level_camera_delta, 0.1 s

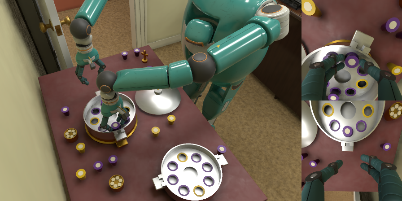R -247 739 770, 1 100 -2, -87 0 -49, 42, tips 0 -30 145, 12 29 147, -12 29 147. L -141 811 582, 0 100 0, -69 0 -73, 35, tips 0 27 146, 12 -25 147, -12 -25 147. Base. Camera 1680, 0 75 66, 100 0 0

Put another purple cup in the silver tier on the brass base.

R500500500t500501500i500499500m500500500 L504476494500500500501t500501500i500500500m500499500 B500500500
